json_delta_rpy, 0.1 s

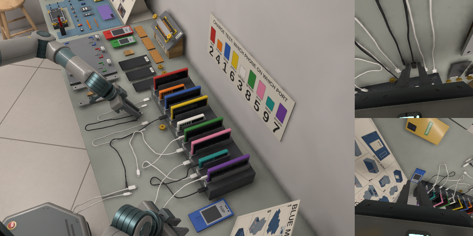R 593 -452 210, 51 14 -85, -26 96 0, 25. L 661 187 17, 54 -7 -84, 13 99 0, 25. Base. Camera 435 -801 1122, 26 60 -75, 92 -40 0

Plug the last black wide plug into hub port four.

{"left": {"position": {"x": 0.3, "y": 0.0, "z": -0.7}, "grip": 0.00}}
